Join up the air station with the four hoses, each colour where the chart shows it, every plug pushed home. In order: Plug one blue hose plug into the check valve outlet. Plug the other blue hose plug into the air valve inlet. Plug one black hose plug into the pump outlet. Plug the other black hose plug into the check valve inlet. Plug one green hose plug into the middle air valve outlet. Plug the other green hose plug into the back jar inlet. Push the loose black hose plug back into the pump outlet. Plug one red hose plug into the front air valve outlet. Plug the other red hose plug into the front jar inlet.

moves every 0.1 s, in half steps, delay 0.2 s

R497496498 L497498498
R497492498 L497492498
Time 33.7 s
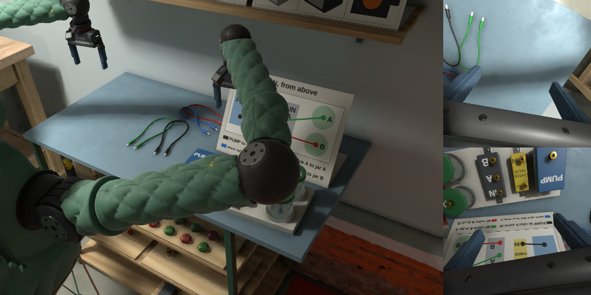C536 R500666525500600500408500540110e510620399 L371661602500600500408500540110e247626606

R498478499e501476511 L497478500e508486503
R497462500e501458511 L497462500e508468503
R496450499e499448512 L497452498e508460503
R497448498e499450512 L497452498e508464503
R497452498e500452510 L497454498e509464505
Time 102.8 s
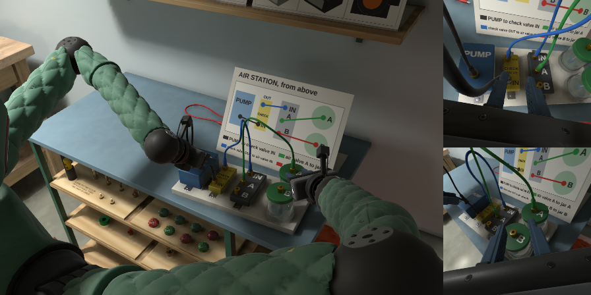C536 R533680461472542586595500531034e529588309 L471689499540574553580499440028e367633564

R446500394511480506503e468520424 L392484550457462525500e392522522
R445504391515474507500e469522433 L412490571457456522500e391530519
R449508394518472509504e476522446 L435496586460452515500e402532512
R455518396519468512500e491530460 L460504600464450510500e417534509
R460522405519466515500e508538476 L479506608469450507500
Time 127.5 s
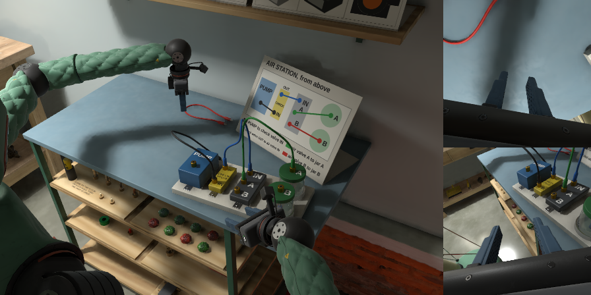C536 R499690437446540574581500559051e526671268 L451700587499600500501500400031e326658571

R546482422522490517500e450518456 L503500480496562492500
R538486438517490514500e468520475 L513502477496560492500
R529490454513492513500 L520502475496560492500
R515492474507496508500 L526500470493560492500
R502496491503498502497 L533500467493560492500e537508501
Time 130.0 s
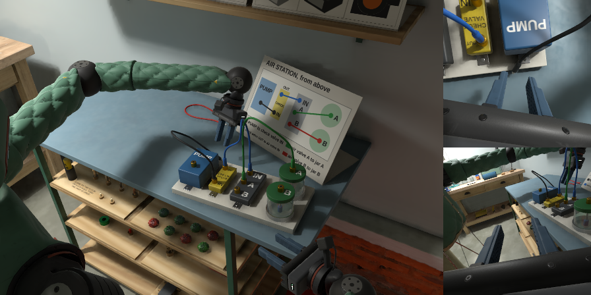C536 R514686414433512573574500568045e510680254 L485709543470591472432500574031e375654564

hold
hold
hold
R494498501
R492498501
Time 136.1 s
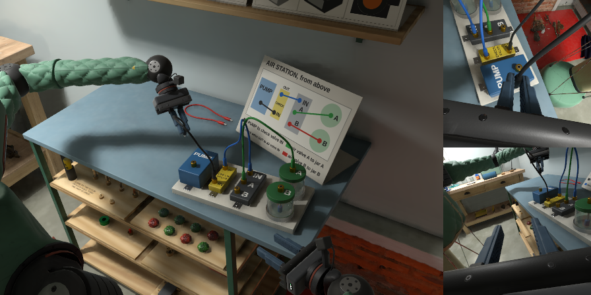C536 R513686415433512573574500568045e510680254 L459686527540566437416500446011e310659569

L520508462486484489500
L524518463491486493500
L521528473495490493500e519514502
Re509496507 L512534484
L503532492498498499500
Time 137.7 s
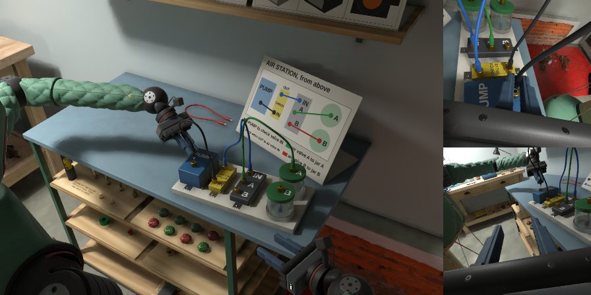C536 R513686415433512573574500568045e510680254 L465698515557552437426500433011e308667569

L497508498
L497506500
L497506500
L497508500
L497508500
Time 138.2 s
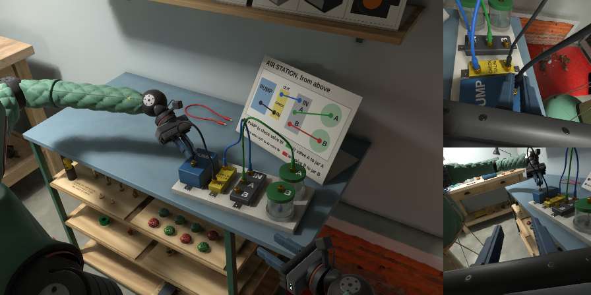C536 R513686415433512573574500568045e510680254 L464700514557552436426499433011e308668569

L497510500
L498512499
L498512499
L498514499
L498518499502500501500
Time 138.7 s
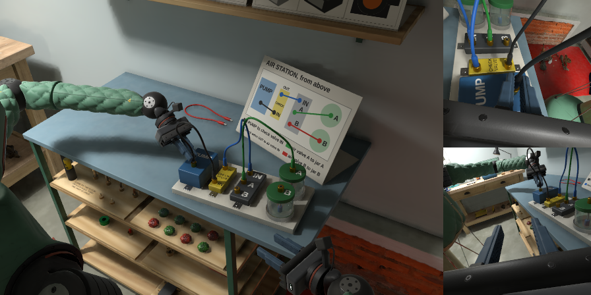C536 R513686414433512573574500568045e510680254 L464702514558551436426500433011e308670569

L498516499
L498514499
hold
hold
L498508499
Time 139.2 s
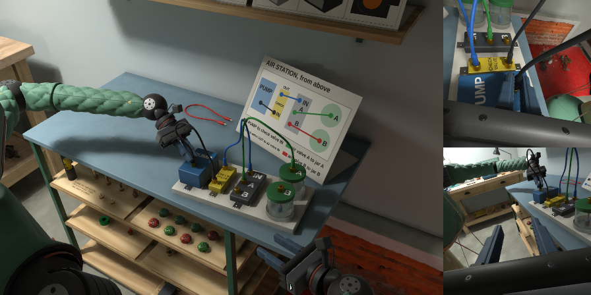C536 R513686414433512573574500568045e511680254 L464703515558551436426500433011e308671568

L498502499
L498498499
L498492499
hold
hold
L497502500
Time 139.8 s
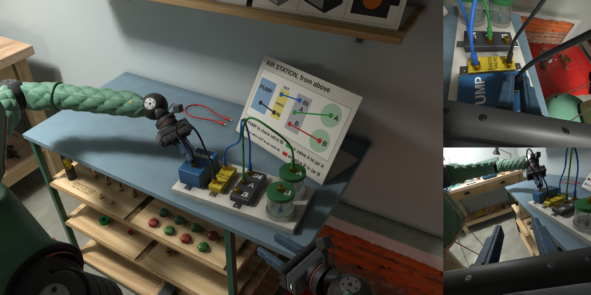C536 R513686415433512573574500568045e511680254 L464703514557552437426499433011e308670569

L497510500
L497512500
hold
L498510499
L498508499502500501518
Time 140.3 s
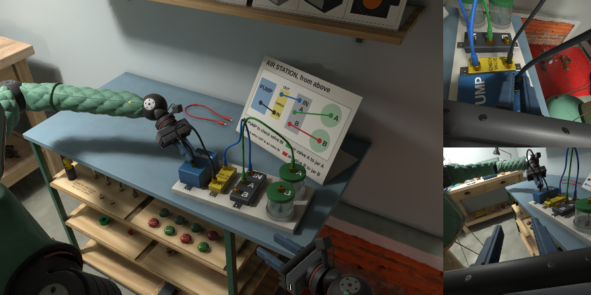C536 R513686414433512573574500568045e510680254 L464703514558551436426500433011e308671568

L498502499
L498500499
L498494499502500501500
hold
hold
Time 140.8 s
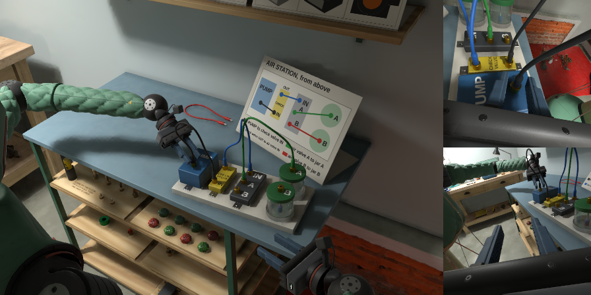C536 R513686415433512573574500568045e511680254 L465703515558551437426500433029e308671568

hold
hold
hold
L485488513
L471474528
L463462537
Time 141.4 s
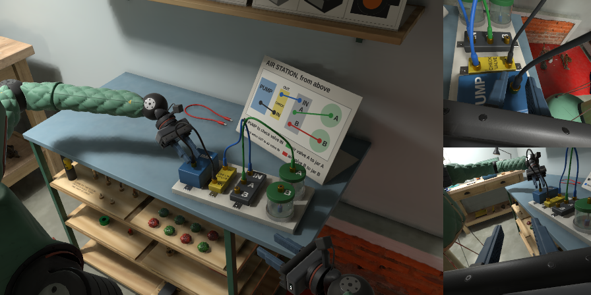C536 R513686415433512573574500568045e510680254 L464703515557552437426500433029e308670569

L461456540502500501504
L455454551505496504500e461470492
L449456569508492509509
L442474587516484518500
L444498598525474527504
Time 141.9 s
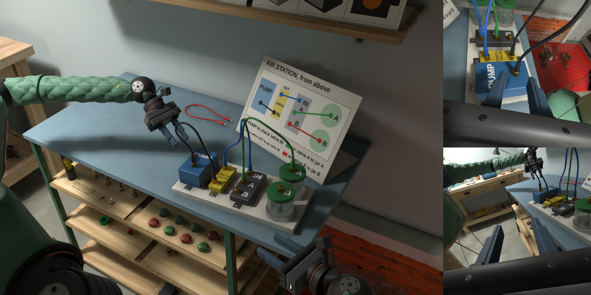C536 R513686415433512573574500568045e510680254 L452691529558556440428500430038e294664566

L453510593528466532500
L464514578526458535500e491452495
L476516560521454534500e510452500
L481514551517452536503
L484514543514452537500
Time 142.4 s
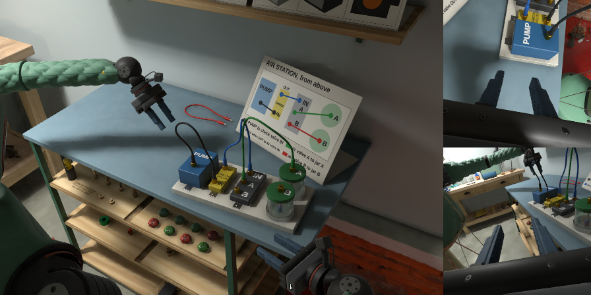C536 R513686415433512573574500568045e510680254 L441693551552580470452499412042e287654563

L484512540513450538500
L482512539508450539500
L480512538503452538503
L480512538499452540500e564464512
L481510534498452539500
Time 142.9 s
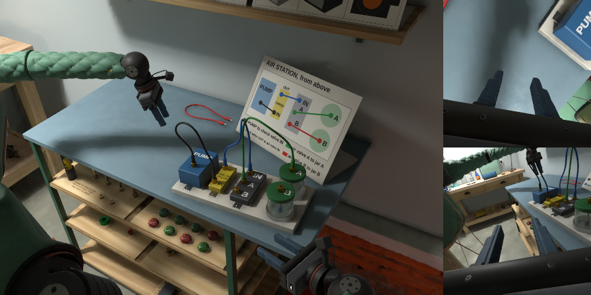C536 R513686415433512573574500568045e510680254 L437697563528596498496499400048e294644565

L485508532493450538500
L491508531490448538503
L500506533487450533500
L508506532485450529500
L517506531482446526500e578496508
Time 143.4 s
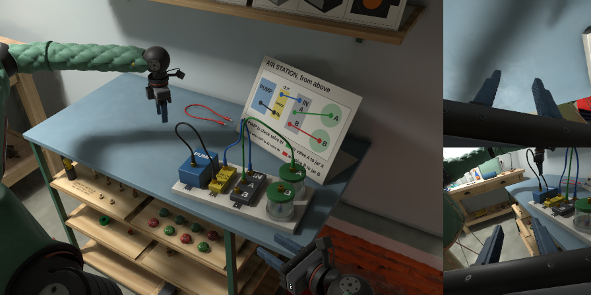C536 R513686415433512573574500568045e510680254 L434700573491599494547499412051e313636568

L528504529483448522503
L538500532482446519500
L545500533479444517500
L550500534477444513500
L554502535480444510500
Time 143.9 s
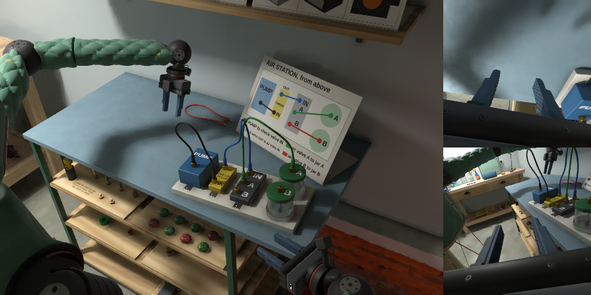C536 R513686415433512573574500568045e510680254 L442701581479593471582500442054e328636569

L554502535478444508500
L557500534476444504504e560528498
L557500534477444500500
L558498536477444500500
L561500535477444497500
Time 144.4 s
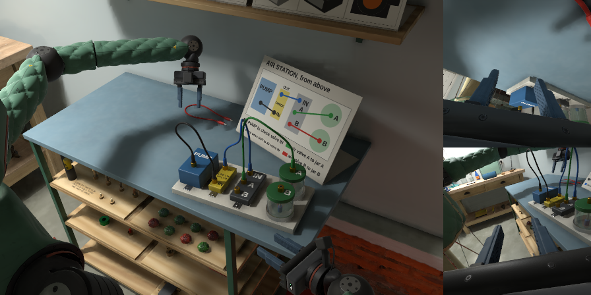C536 R513686415433512573574500568045e510680254 L459702592499581441600500498058e346644570

L564500535478444493500
L561504530479452491500
L558506523482458491503
L560510514486462492500
L558510510487466490500
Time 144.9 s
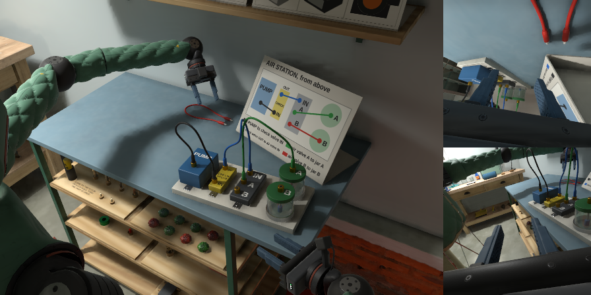C536 R513686415433512573574500568045e510680254 L475703600530568433591501541058e351652570

L563514507489468489500
L565516505489468489503
L557516502490474490503
L544512502493478489500e524524496
L523504500
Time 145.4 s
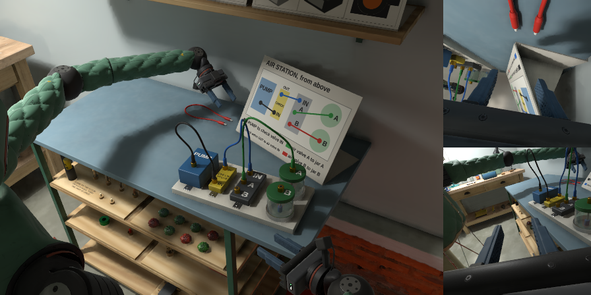C536 R513686415433512573574500568045e510680254 L493707603555556439574501568061e355660569

hold
hold
hold
hold
hold
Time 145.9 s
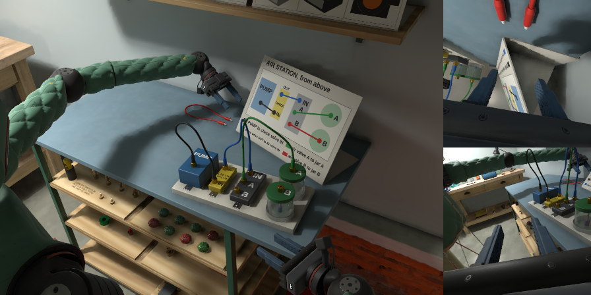C536 R513686415433512573574500568045e510681254 L498709603562553442569500573061e357662569

hold
L507504488
L516510477
L521514470
L522514472
L522514472
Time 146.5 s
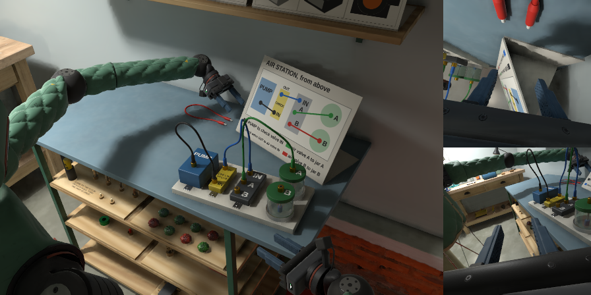C536 R513686415433512573574500568045e510681254 L500711600562553442569500572061e358663569

L523512470
L522508472
L523504474
L521502476
L517500475
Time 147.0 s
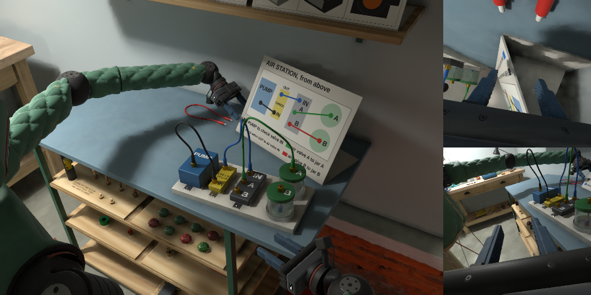C536 R513686415433512573574500568045e510681254 L507714593562553442569500572061e361665568

L503498477500498500500
L489496479
L479496481500498500500
L478498480500496500500
L477498477500496500500
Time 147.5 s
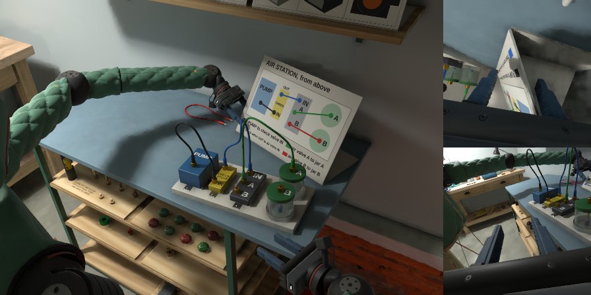C536 R513686415433512573574500568045e510681254 L509715586562553443568500573061e359664568

L477496477500494500500
L479494478498494499500
L477494477498494499500
L478496476500496500500
L480496477500496500500
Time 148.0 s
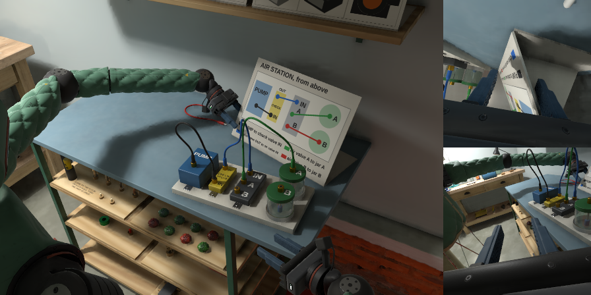C536 R513686415433512573574500568045e510681254 L503715580565553446564500577061e349663570

L480498477500494500500
L478498476500494500500
L478498476500496500500
L481496475500496500500
L483496476500494500500
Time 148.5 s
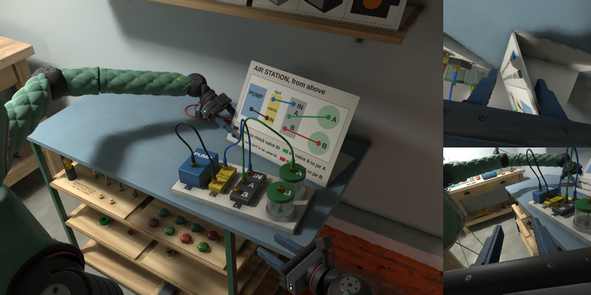C536 R513686415433512573574500568045e510681254 L499715574568553449560500580061e342661571

L483496476500494500500
L483498474501494498500
L481498475
L481496475500496500500
L484496475500494500500
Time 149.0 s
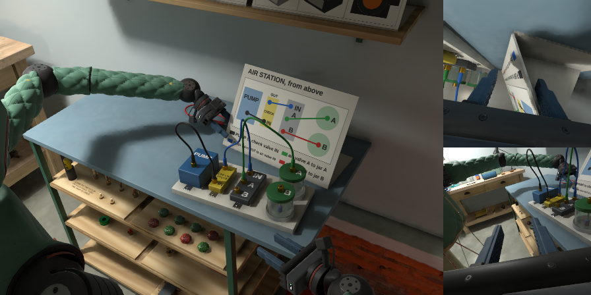C536 R513686415433512573574500568045e510681254 L494715567571553453556499583061e333658571

L486496476500494500500
L486496482
L493496499500498500500
L498496519
L487490526
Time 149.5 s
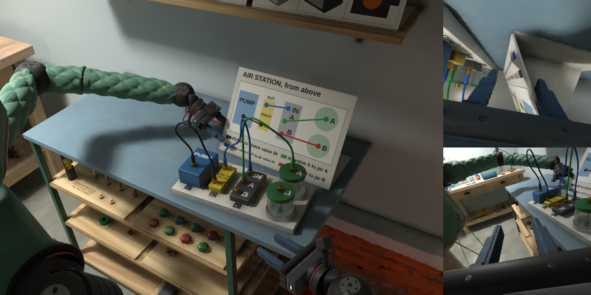C536 R513686414433512573574500568045e510681254 L491715562572553456552500586061e329656571

L473486522
L462482523
L455480525
L456480527
L460482525e478496498
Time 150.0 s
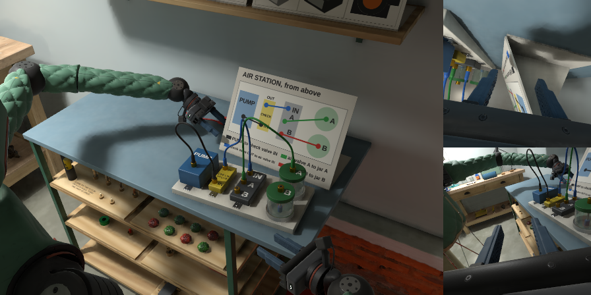C536 R513686415433512573574500568045e510681254 L485712568572553456552500586061e325655571

L468486518e486498499
L476488514e493500499
L487492507
hold
hold
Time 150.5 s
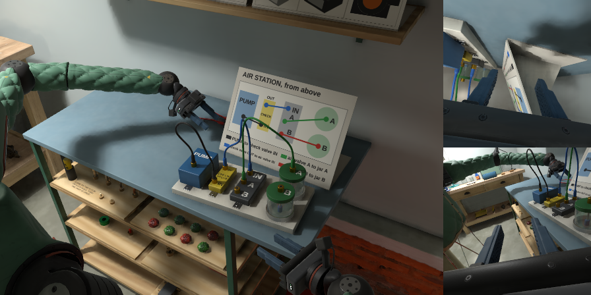C536 R513686415433512573574500568045e510680254 L477709574573553456552500586061e317654570

L497498500
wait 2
R515496491 L496496518503502505495
R535496482 L497494536507504513486
R548498474 L499492553512506520500
R555498472 L497490569517506524489
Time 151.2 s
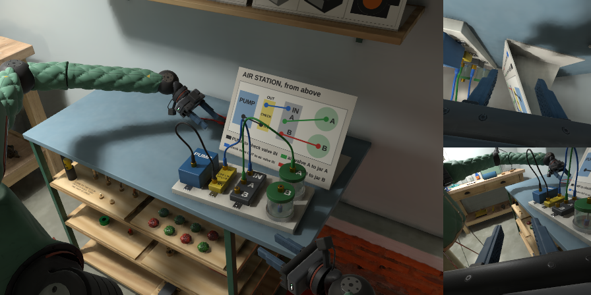C536 R514686414433512573574500567045e510681254 L477709575571555456552500585057e317653570

R547496476 L496488583521508529500
R535496482e508500506 L495486598523508533491
R515498491 L497494589522508530500
R502496497 L498506574520506526500
L501528544514504518500
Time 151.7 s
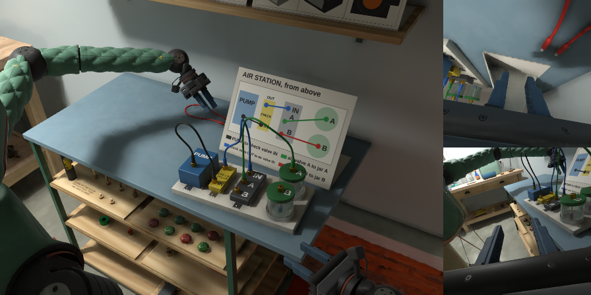C536 R528686407433512573574500568045e509681253 L477706598550579464559500581027e336639569

L504546521508502509500
L505546504
L502536497502500501500
L500516497
hold
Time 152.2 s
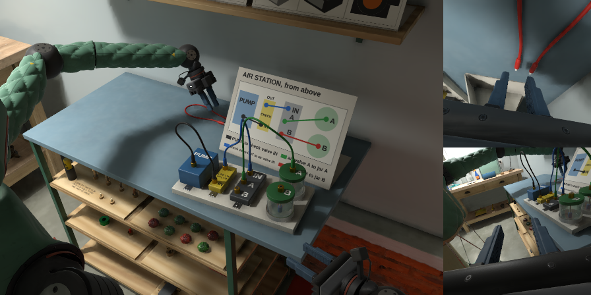C536 R528686407433512573574500568045e509681253 L478716607540586469561500579027e344641569

hold
hold
L507510491500498500500
L518522484500494500500
L521528483500494500500
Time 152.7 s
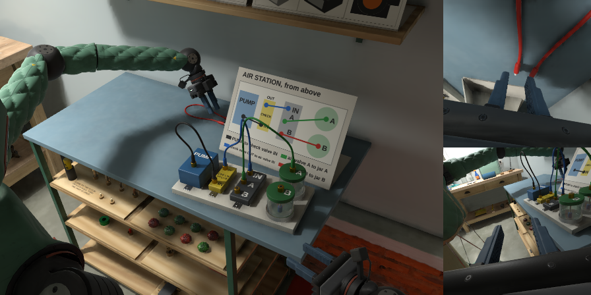C536 R528686407433512573574500568045e509681253 L479718606540587470561500579027e345641569

L517526485500496500500
L510522490500496500500
L505518494
L501518496
L498518499
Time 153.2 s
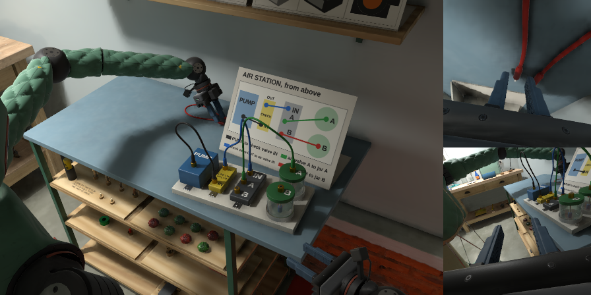C536 R528686407433512573574500568045e509681253 L484726602540587471557500582027e349644569

Le517508498
hold
L498498499
L498500499500500500473
hold
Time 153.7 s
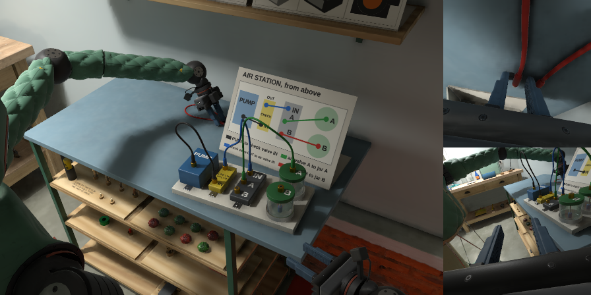C536 R528686407433512573574500568045e509681253 L484728602541587472557500582027e349644569

hold
hold
hold
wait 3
L496472499503500505500
L493446499507500511500
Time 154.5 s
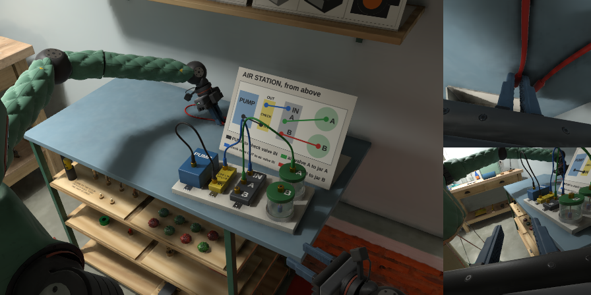C536 R528686407433512573574500568045e509681253 L484729602541587472557500582010e350645569

L487418500513502515500
L476404499515506520500
L455406493515516520500
L433418488514526518500
L411436484512534514500
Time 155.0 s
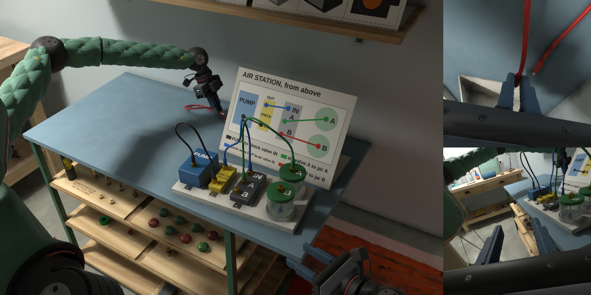C536 R528686407433512573574500568045e509681253 L481713602530593479559500581010e350631567

L400458478508540509500e442470496
L393472475505544507500
L393478472503546505500
L390482472505546504500
L391484471505546504500
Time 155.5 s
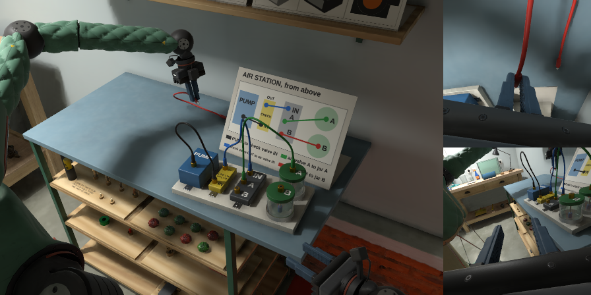C536 R528686407433512573574500568045e509681253 L458698597513597482582499557010e333619565

L391482471503546502500e421498491
L394480470503546502500e420500488
L397474465504548501500
L404472460504546501500
L410466455504546501500
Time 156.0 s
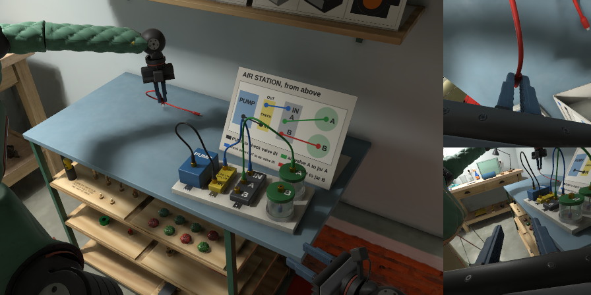C536 R528686407433512573574500568045e509681253 L427693588502599484599500513010e302619561

L420458450504546501500e432502480
L423452442506546499500e434500477
L431448439506546499500e437504476
L435446434504546498500e444506477
L439442432503546500500
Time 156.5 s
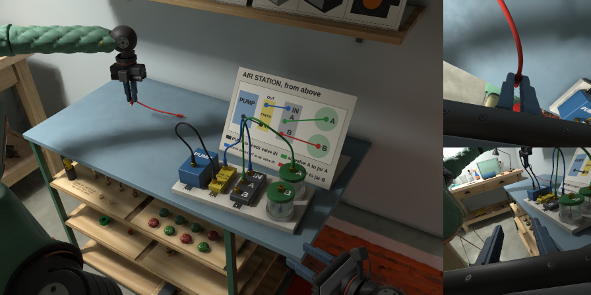C536 R528686407433512573574500568045e509681253 L406684576497599489597500474010e284620556

L441438429502546497500
L445440427502546497500
L453442427501546498500
L463442428501548498500e475494483
L477448429501546498500e489486489
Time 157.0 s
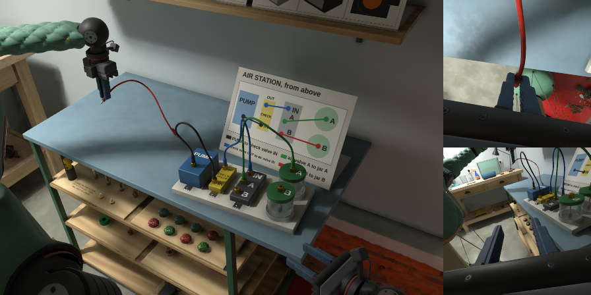C536 R528686407433512573574500568045e509681254 L389667555496600496574500432011e265624548

L488448425498548499500e499480494
L500452426497546500500
L511454425500546500500
L520456422500546500500
L526458421497546500500e549450505
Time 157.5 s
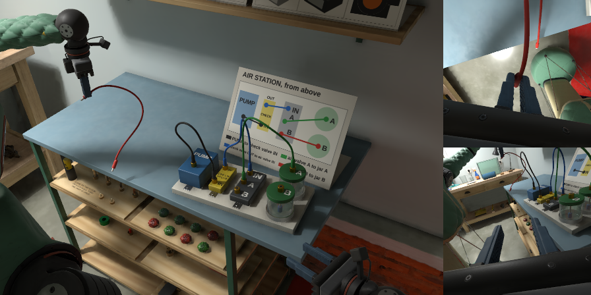C536 R528686407433512573574500568045e510681254 L386653535495600498538500407011e266618546

L536462422497546500500e556444506
L546466419500544497500e565442508
L557474420499540492500e569446509
L567482421497536488500e577452509
L578492424497530485500e581458510
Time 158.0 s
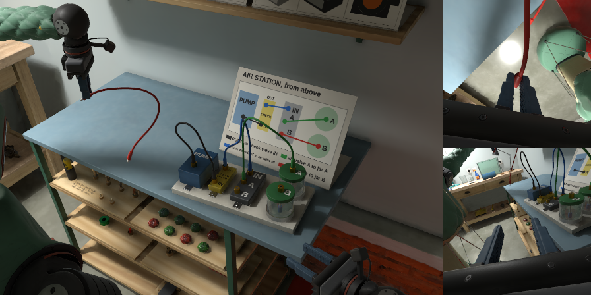C536 R528686407433512573574500568045e510681254 L397643513496600501495501400011e281603547

L585502430495522481500e583466511
L589508435493518479500e581474513
L591512439492514478500e583480514
L592514440491512475500e584486513
L590514441491510475500e583490511
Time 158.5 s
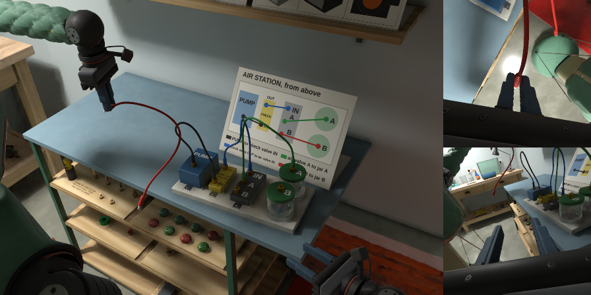C536 R528686407433512573574500568045e510681254 L417643496508600498473500404011e298594549

L594514439491510475500e587494512
L592516440490508474500e587498509
L591518442488506473500e582502508
L594520439489504471500
L592520440488502470500
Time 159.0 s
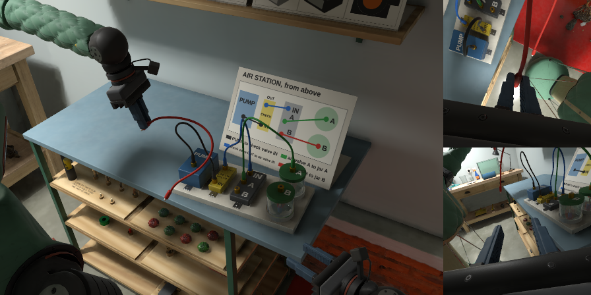C536 R528686407433512573574500568045e509681254 L446648477530594488463500407011e325590552

L591522442487502472500e586510504
L591522442488500470500e588506498
L591522442486498469500e591506495
L590522441486500469500e592508493
L588522442486500469500e593514492
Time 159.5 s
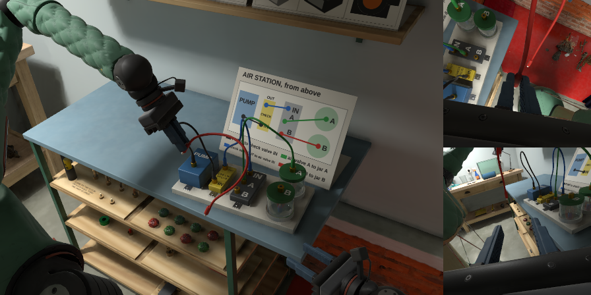C536 R528686407433512573574500568045e509681254 L472655461553582478461500408011e348590551

L585522447488498470500e596526491
L579520450488498473500e597544500
L570516456488500476500e589562506
L562514460489500479500e584576510
L550512468492500481500e573580511
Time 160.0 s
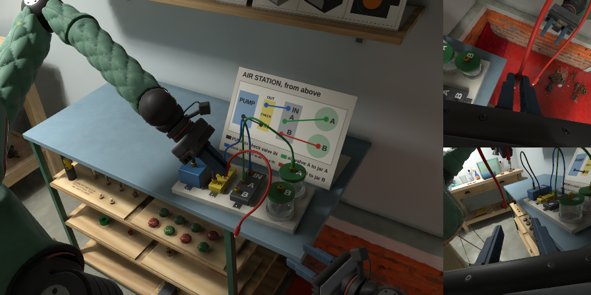C536 R528686407433512573574500568045e509681254 L493661447570565471461500408011e367594549

L539506472494498485500e561572510
L529504479494498488500e548558504
L520504485495500491500e534542502
L511502493e522526502
hold
